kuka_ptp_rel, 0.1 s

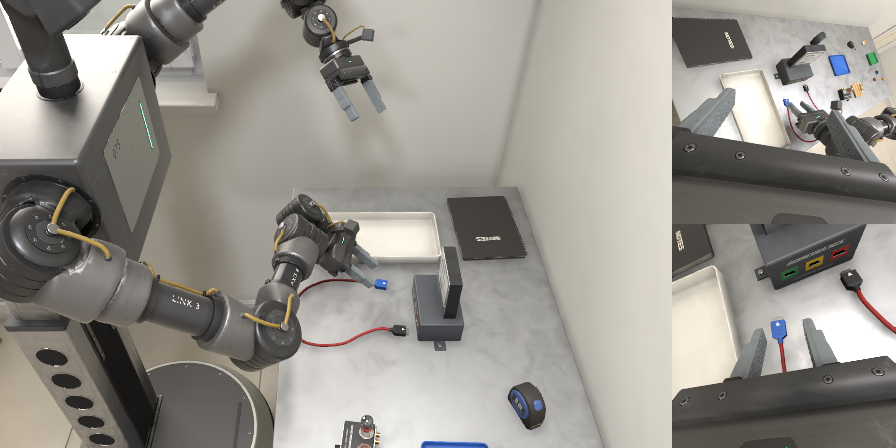R joints 46 -3 -81 84 -19 -95 -73, 538 70 55, 71 -12 -69, -17 -99 0, 45. L joints 126 7 133 118 84 0 -45, 532 303 319, 49 -61 -62, -53 -78 35, 110. Torso joints 789. Camera 471 -785 1039, 0 72 -70, 100 0 -1

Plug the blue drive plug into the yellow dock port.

R: PTP_REL {A1 -0.02, A2 -0.30, A3 -0.08, A4 -0.20, A5 0.00, A6 -0.12, A7 0.08}
L: PTP_REL {A1 -0.03, A2 0.04, A3 0.00, A4 -0.06, A5 0.01, A6 0.01, A7 0.02}
